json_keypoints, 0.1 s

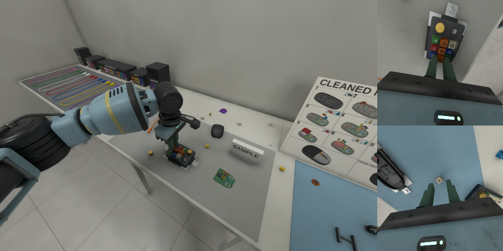R 154 -767 52, 1 0 -100, 67 -74 0, 30. L 543 58 50, 0 0 -100, -85 53 1, 16. Base. Head 0 43. Camera 215 0 458, 73 0 -68, 0 -100 0
{"right": {"points": [153.1, -767.2, 172.0, 137.2, -748.6, 51.9, 170.7, -785.7, 52.2]}, "left": {"points": [543.1, 57.9, 170.4, 527.5, 67.6, 50.5, 557.7, 48.9, 50.3]}, "base": [0.0, 0.0, 0.000], "head": [-0.001, 0.751]}

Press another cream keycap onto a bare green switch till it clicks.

{"right": {"points": [149.6, -767.0, 150.3, 128.7, -754.2, 30.2, 172.0, -779.1, 30.4]}, "left": {"points": [543.1, 57.7, 170.7, 528.5, 66.7, 50.8, 556.6, 49.4, 50.6]}, "base": [0.1, -0.1, 0.000], "head": [-0.001, 0.750]}
